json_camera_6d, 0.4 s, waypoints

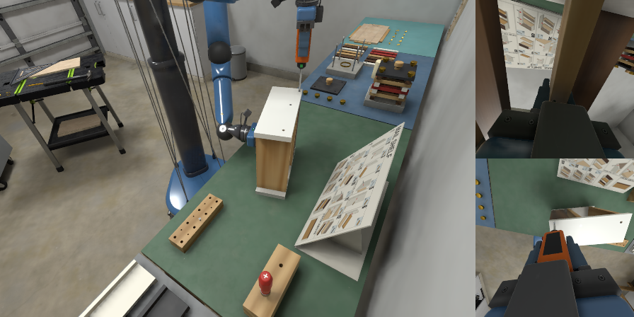R 206 -344 779, 10 72 69, -20 69 -69, 46. L 164 -78 933, 95 14 -26, 29 -69 67, 22. Base. Camera 1557, -7 -71 -70
{"right": {"position": [0.206, -0.344, 0.779], "rotation": [0.974, 0.070, -0.214, -0.201, 0.695, -0.690], "gripper": 0.046}, "left": {"position": [0.164, -0.078, 0.933], "rotation": [0.085, 0.714, 0.695, 0.287, -0.685, 0.670], "gripper": 0.022}, "base": [0.000, 0.000, 0.000]}

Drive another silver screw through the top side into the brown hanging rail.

{"right": {"position": [0.208, -0.328, 0.794], "rotation": [0.971, 0.089, -0.222, -0.220, 0.695, -0.684], "gripper": 0.037}, "left": {"position": [0.165, -0.076, 0.932], "rotation": [0.079, 0.714, 0.696, 0.276, -0.687, 0.672], "gripper": 0.000}, "base": [0.000, 0.000, 0.000]}
